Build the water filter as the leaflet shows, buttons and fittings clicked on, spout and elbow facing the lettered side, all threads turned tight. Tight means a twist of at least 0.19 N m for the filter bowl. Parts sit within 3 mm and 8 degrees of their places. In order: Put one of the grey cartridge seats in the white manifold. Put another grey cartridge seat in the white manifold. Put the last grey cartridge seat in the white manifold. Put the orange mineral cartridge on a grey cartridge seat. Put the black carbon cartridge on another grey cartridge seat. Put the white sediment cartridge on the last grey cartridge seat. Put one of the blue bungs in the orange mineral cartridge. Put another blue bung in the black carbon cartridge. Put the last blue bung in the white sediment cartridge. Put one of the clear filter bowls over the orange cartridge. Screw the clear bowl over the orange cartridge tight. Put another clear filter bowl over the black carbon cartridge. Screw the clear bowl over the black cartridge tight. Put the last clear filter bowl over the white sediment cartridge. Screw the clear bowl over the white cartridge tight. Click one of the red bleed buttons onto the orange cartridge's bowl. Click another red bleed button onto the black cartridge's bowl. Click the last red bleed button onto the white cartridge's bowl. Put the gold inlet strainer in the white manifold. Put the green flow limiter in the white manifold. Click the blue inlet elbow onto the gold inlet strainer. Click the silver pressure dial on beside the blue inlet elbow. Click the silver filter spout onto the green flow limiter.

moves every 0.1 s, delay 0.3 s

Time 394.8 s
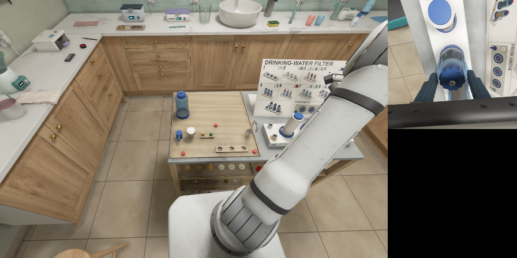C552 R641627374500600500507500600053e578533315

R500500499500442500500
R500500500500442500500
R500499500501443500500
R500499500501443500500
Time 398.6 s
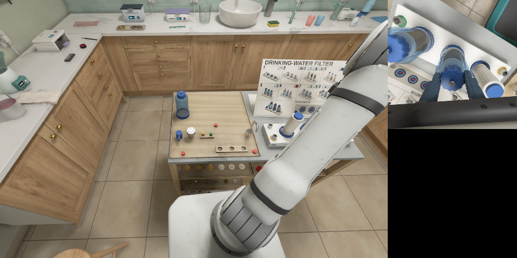C552 R641628374501600500412501452041e578532315

R500500501500558501500
R500500501500558501500
R500500500500558501500
R501500500501558501500
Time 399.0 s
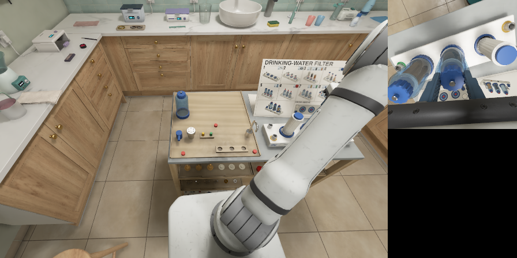C552 R641628374501600500405501530041e577532315

R501500500501558501500
R501500500501558501500
R501500500501558501500
R501500500501558500500
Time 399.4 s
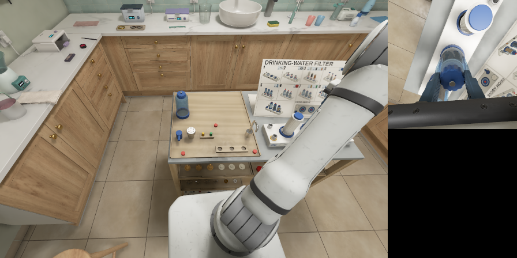C552 R641628373501600500456501590041e577533315

R501500500501558500500
R501500500500557500500
R501500500500557500500
R501500500500558500500
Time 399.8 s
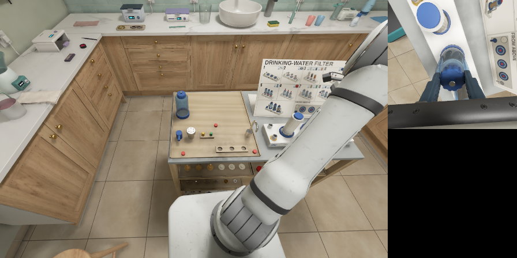C552 R641628374500600499525500597041e578533316

R501500500500558500500
R501500500500558500500
R500500500500557500500
R500500500500553500500
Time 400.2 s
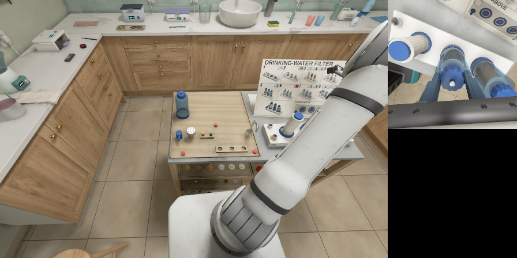C552 R641628374500600500592500540041e578533316

R500500500500544500500
R500500500500527500500
R500499500500511500500
hold
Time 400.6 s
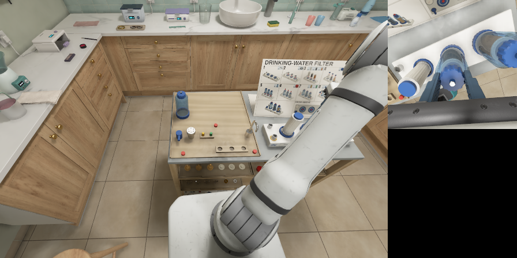C552 R641628374500600500593500463041e578533316

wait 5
R500498500
hold
hold
R500498500500500500512
hold
hold
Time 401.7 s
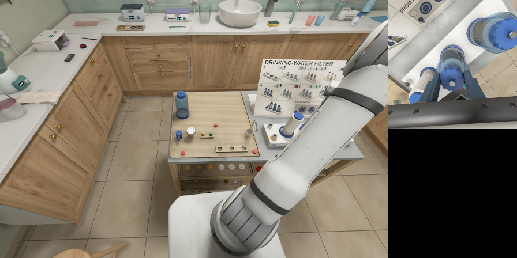C552 R641628374500600500582500442041e578533315

hold
R500501500500491500500
R500501500500475500500
R500500500500460500500
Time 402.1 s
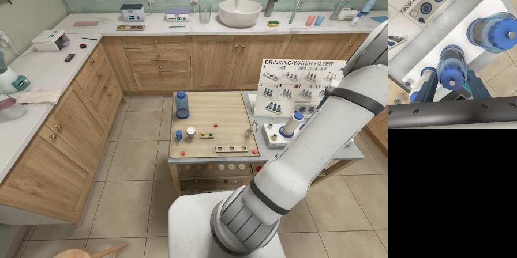C552 R641627374500600500582500442053e578533315

R500500500500450500500
R500500500500446500500
R500500500500444500500
R500500500500443500500
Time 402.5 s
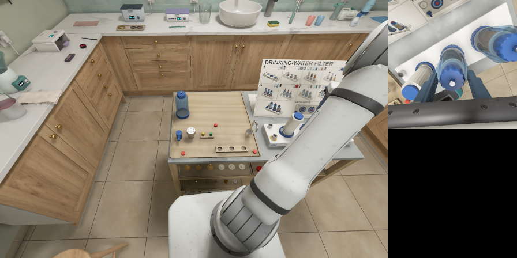C552 R641628374500600500595500469053e578533315

R500500500500443500500
R500499500500444500500
R500499500501444500500
R500500500501444500500
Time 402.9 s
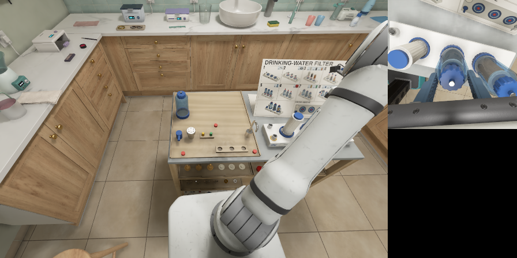C552 R641628374500600500590500544053e578533316

R500500499500443500500
R500500499500443500500
R500500500500443500500
R500500500500444500500
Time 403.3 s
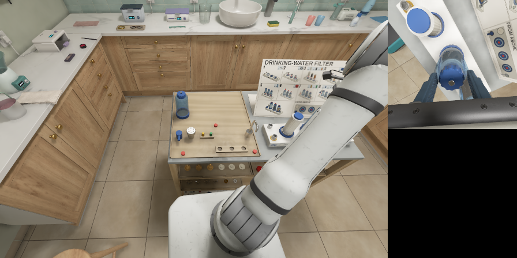C552 R641628374500600501532499595053e578533315

R500500500500444500500
R500500500500444500500
R500499500500443500500
R500499500500443500500
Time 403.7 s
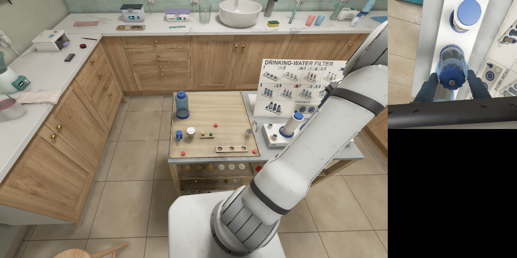C552 R641628374500600500455500589053e578533315

R500500500500444500500
R500500500501444500500
R500500500501444500500
R500499500500443500500
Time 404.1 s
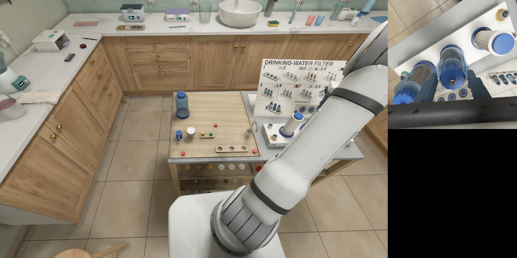C552 R641628374500600500405500530053e578533316

R500500500500443499500
R500500500501444499500
R500500499501444500500
R500499499500444500500
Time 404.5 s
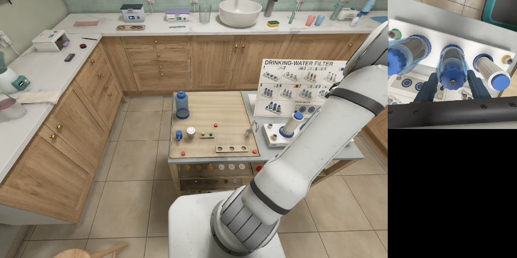C552 R641628374499600500411499454053e578533316

R500500500500443500500
R499500500500446500500
R500500500500452500500
R500500500500461500500
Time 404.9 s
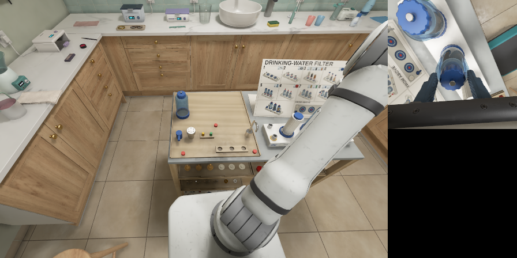C552 R641628374500600500470500405053e578533316

R500500500500471500500
R500499500501481500500
R500499500
R500500500500498500500
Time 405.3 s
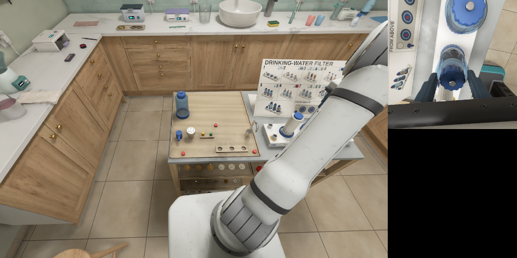C552 R641628374500600499537500407053e578533316

hold
R500500500
R500499500500500500481
hold
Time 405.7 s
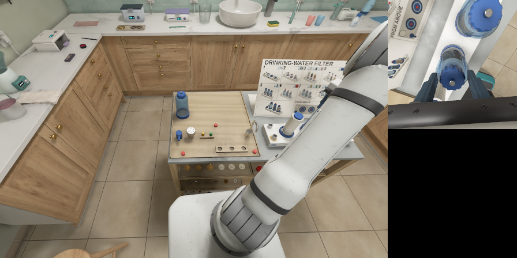C552 R641628374500600500552500415053e578533316

R500500500
hold
hold
hold
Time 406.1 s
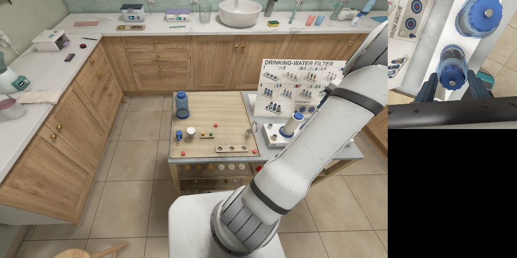C552 R641628374500600500552500415049e578533316

R500500500500503500500
R500500500500517500490
R500500500500534500500
R500500500500547500500
R500500500500554500500
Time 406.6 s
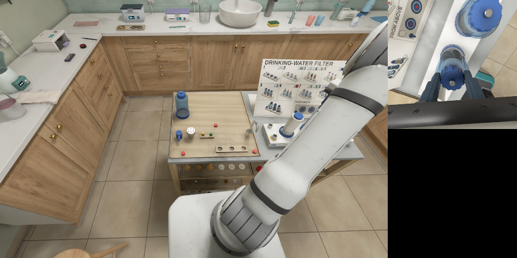C552 R641628374500600500551500414042e578533316

R500500500500557500500
R500500500500558500500
R500500500500558500500
R500500501500558500500
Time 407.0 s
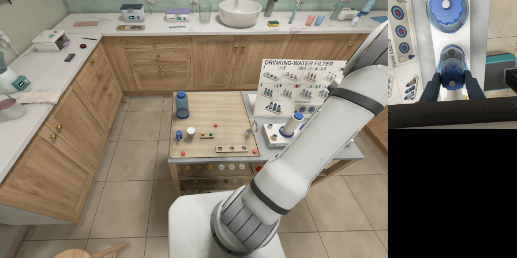C552 R641628374500600500495500400042e578533316

R500500501500558500500
R500500501500558500500
R500500501500558501500
R500500501500557501500
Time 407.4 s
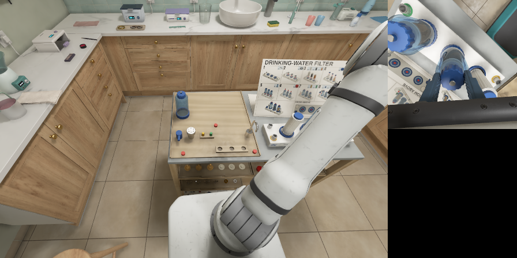C552 R641628374500600500424500435042e578533315

R500500501500557501500
R500500501500558501500
R500500501500558501500
R500500501500558501500
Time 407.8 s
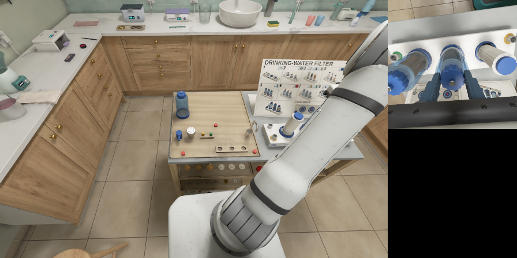C552 R641628374500600500401500510042e578533315

R501500501500558501500
R501500501500558501500
R501500501500558501500
R501500500500558501500
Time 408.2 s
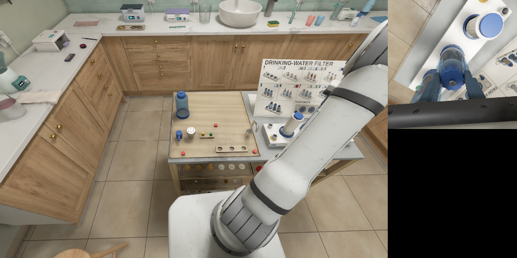C552 R641628374501600500439500579042e577532315

R501500500500558500500
R501500500500558500500
R501500500500558500500
R501500500500558500500
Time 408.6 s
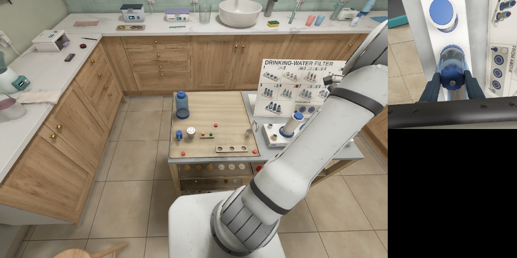C552 R641628374500600500515500599042e578533316

R501500500500557500500
R501500500500557500500
R500500500500558500500
R500500500500557500500
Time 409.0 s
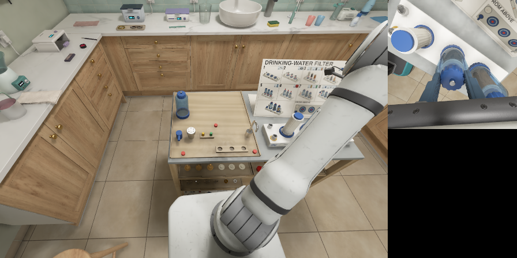C552 R641628374500600500582500557041e578533316

R500500500500552500500
R500500500500544500500
R500500500500528500500
hold
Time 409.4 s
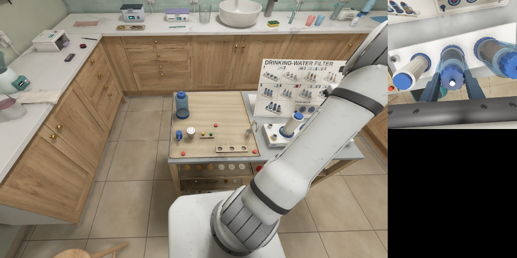C552 R641628374500600500600500490041e578533316

hold
hold
hold
hold
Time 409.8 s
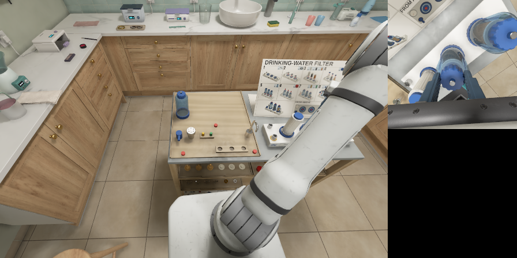C552 R641628374500600500582500442041e578533316

R500501500
hold
hold
hold
R500501500500500500512
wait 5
R500500499500484500500
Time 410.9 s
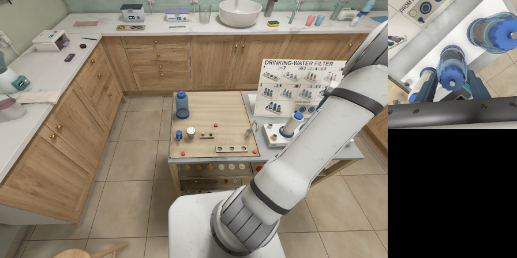C552 R641629374500600500582500442053e578533316

R500500500500467500500
R500500500500454500500
R500500500500448500500
R500500500500445500500
R500499500500445500500
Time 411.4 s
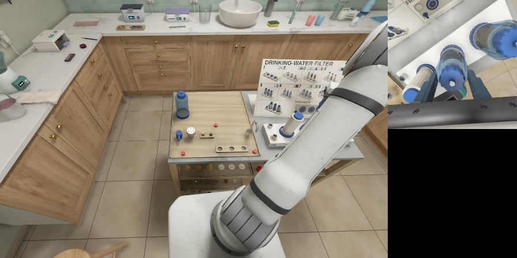C552 R641629374500600500592500461053e578533316

R500499500500445500500
R500500500500445500500
R500500500500444500500
R500500500500444500500
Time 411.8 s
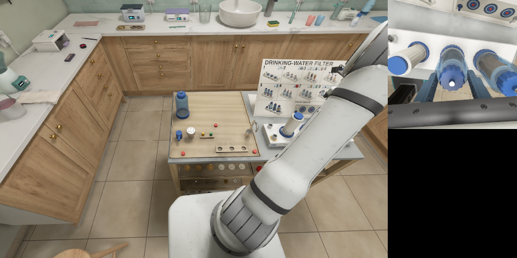C552 R641629374500600500594500534053e578533316

R500500500500445500500
R500500499500445500500
R500500499500445500500
R500499500500445500500
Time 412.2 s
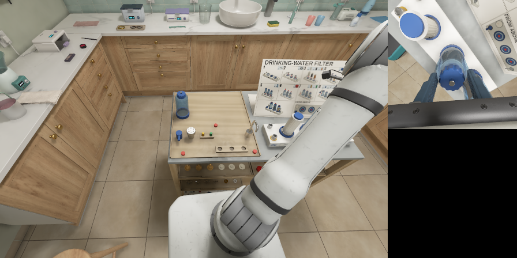C552 R641629374501600500543500590053e578533316

R500499500500445500500
R500500500500444500500
R500500500500444500500
R500500500500446500500
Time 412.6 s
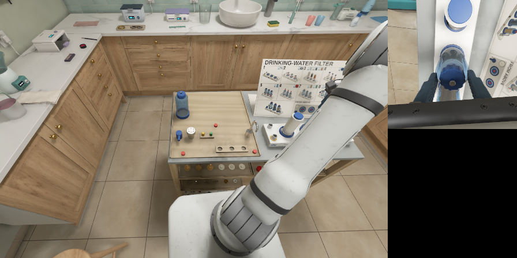C552 R641629374501600500469500595053e578533316

R500500500500450500500
R500500500500458500500
R500500500500474500500
hold
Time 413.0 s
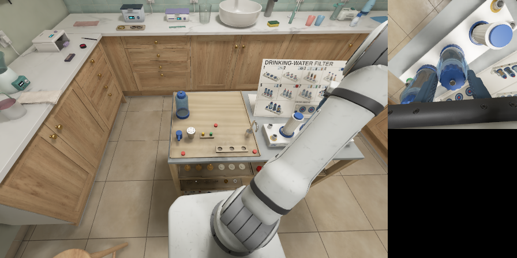C552 R641629374500600500411500546053e578533316

hold
R500500500500500500500
hold
hold
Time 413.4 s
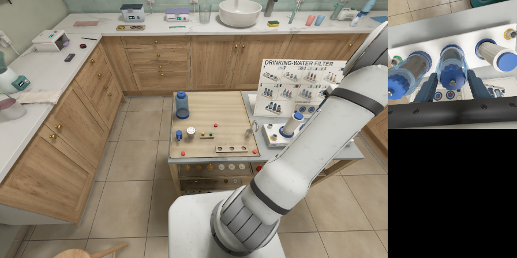C552 R641629374500600500400500507053e578533316

R500499500500500500481
hold
hold
hold
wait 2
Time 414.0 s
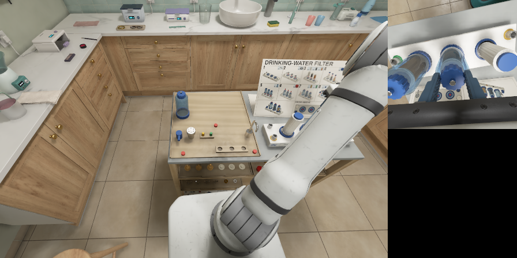C552 R641629374500600500400500507042e578533316

R500500500500508500500
R500500500500522500490
R500500500500536500500
R500500500500545500500
R500500500500550500500
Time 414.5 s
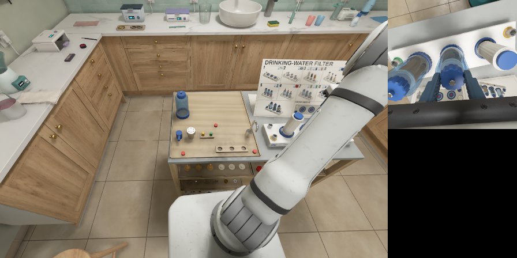C552 R641629374500600500401500515042e578533316

R500500500500551500500
R500500500500551500500
R500500500500550500500
R500500500500551500500
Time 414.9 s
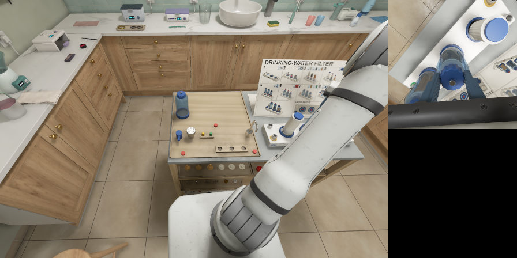C552 R641629374500600500429500570042e578533316

R500500500500551501500
R500500500500551501500
R500500500500551501500
R500500500500548501500
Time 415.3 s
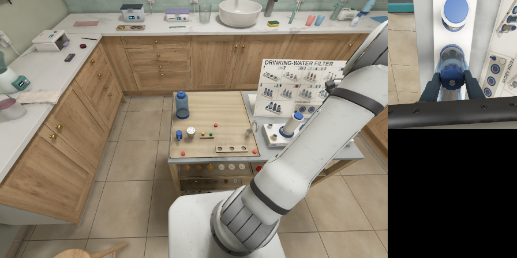C552 R641629374501600500492500600042e578533316

R500500500500543501500
R500500500500535501500
R500500501500526501500
R500500501500520501500
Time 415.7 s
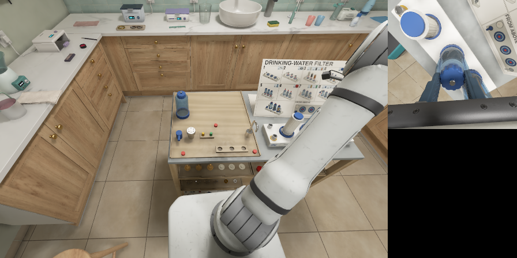C552 R641629373501600500557499582042e578533316

R500500501500518501500
R500500501500517501500
R500500501500517501500
R500500501500518501500
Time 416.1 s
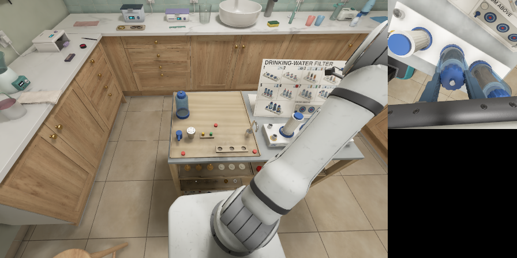C552 R641629374501600500582499557042e578533316

R500500501500518501500
R500500501500514501500
hold
hold
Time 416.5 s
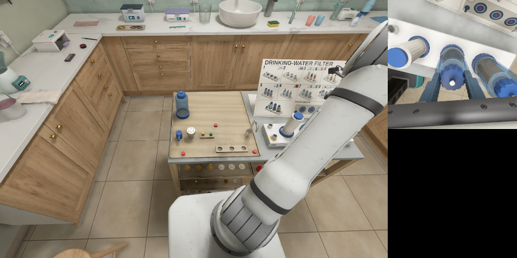C552 R641629374501600500594499535042e578533316

R500500501500501501500
hold
R500500501500501501512
hold
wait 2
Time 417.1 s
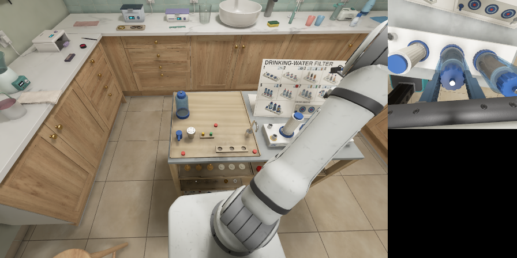C552 R641629374501600500596499527042e578533316

hold
hold
R500490500
R498478500500499500507
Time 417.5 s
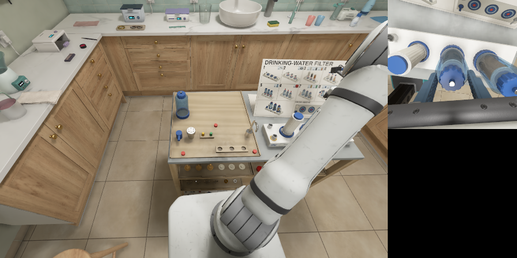C552 R641629374500600500597500526054e578533316

R492466501500497500500
R482464503500495500500
R468475508500490500500
R456490510500485500500
R452500512500483500500
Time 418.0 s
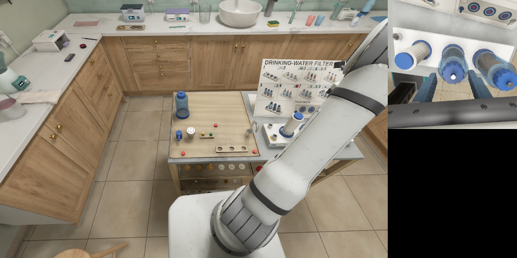C552 R640622374500600500596500527060e576531314

R453502511500482500500
R452503511500481501500
R448503512500481501500
R446503513500481500500
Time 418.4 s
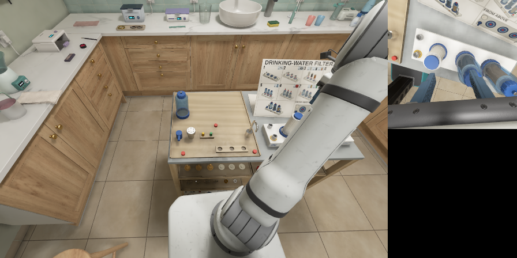C552 R627615377500600500591500542061e566525312

R445502513500481500500
R446503513500481501500
R446503513500481501500
R446503513500481501500
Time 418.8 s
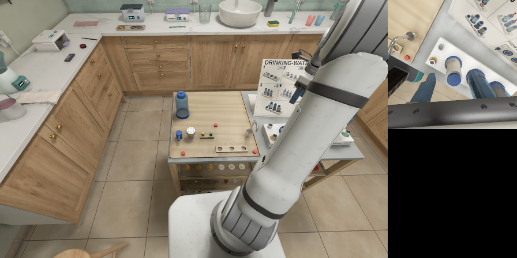C552 R604617383501600500575500566061e556522311

R445502513500481500500
R445503513500481500500
R445503513500481501500
R446503513500481501500
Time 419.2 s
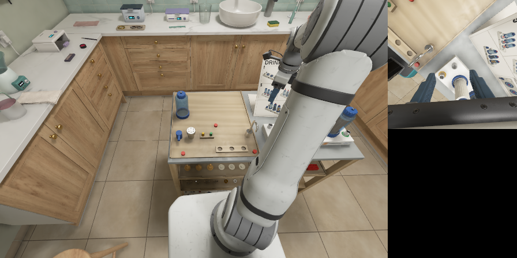C552 R585618387501600500557500582061e548520311

R448503512500481501500
R448503512500481501500
R448503512500481501500
R447503513501481500500
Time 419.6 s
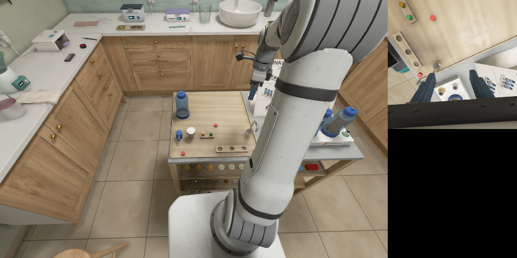C552 R560619394501600500530500595061e541519312

R446503513501481500500
R446503513500481501500
R447503512500481501500
R446502513500481501500
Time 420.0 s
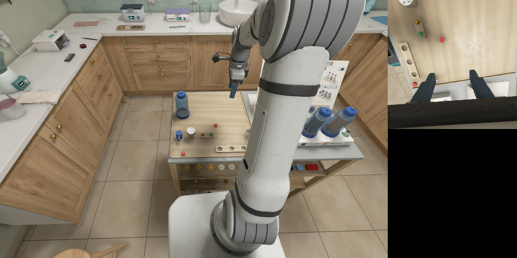C552 R541620398500600500507500600061e534520316

R446502512500480500500
R446503513500480500500
R447504513500481501500
R448503512500482501500
